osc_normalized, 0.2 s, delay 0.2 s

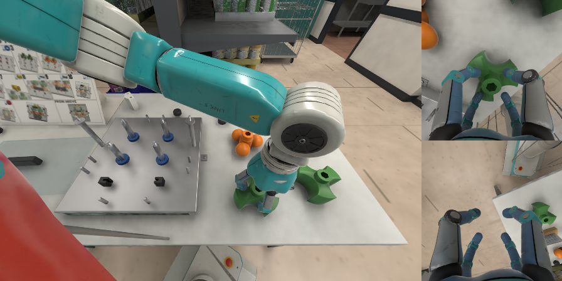R 381 -339 1015, -1 0 -100, 62 79 0, 54, tips 0 -34 123, 33 0 123, 0 34 123, -34 0 123. L 308 4 885, 0 -1 -100, 38 -93 0, 54, tips 0 34 123, 33 0 123, 0 -34 123, -34 0 123. Base. Head 30 50. Camera 143 39 1212, 56 32 -77, 50 -87 0

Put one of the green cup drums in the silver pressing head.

[0.000, 0.000, 0.000, 0.000, 0.000, 0.000, 0.14, 0.000, 0.000, 0.000, 0.000, 0.000, 0.000, 0.000, 0.000, 0.000, 0.000, 0.000, 0.000, 0.000, 0.000, 0.000, 0.000, 0.000, 0.000, 0.51, 0.000, -0.065, 0.000, -0.066, 0.000, 0.000, 0.000, 0.065, 0.000, 0.065, 0.000, 0.000, 0.000, 0.000, 0.000, 0.000, 0.000]
